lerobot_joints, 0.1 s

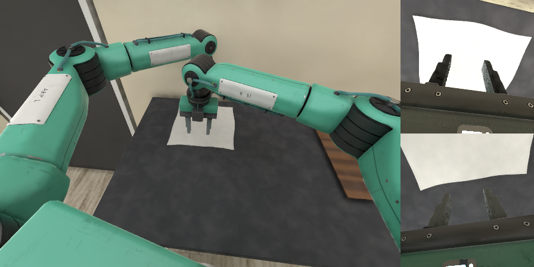R joints 90 -6 -88 76 -91 91 -112, 536 183 86, -1 1 -100, 26 -97 -2, 53. L joints 94 32 -95 71 93 -88 53, 728 235 85, 1 0 -100, 25 -97 0, 52. Torso joints 526. Base. Head 20 46. Camera 132 30 518, 65 24 -72, 34 -94 0
{"right_j1.pos": 89.6, "right_j2.pos": -6.4, "right_j3.pos": -87.7, "right_j4.pos": 76.3, "right_j5.pos": -90.7, "right_j6.pos": 91.3, "right_j7.pos": -112.4, "right_grip.pos": 48, "left_j1.pos": 93.9, "left_j2.pos": 32.3, "left_j3.pos": -95.1, "left_j4.pos": 70.8, "left_j5.pos": 93.4, "left_j6.pos": -87.8, "left_j7.pos": 52.6, "left_grip.pos": 47, "t1.pos": 525.7, "forward.pos": 0.0, "left.pos": 0.0, "turn_left.pos": 0.0, "pan.pos": 20.1, "tilt.pos": 45.8}

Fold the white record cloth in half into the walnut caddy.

{"right_j1.pos": 87.6, "right_j2.pos": -6.3, "right_j3.pos": -89.4, "right_j4.pos": 75.0, "right_j5.pos": -92.3, "right_j6.pos": 89.3, "right_j7.pos": -113.7, "right_grip.pos": 48, "left_j1.pos": 91.6, "left_j2.pos": 31.3, "left_j3.pos": -95.3, "left_j4.pos": 69.0, "left_j5.pos": 92.2, "left_j6.pos": -85.9, "left_j7.pos": 51.8, "left_grip.pos": 47, "t1.pos": 525.7, "forward.pos": -0.1, "left.pos": 0.1, "turn_left.pos": 0.0, "pan.pos": 20.1, "tilt.pos": 45.8}
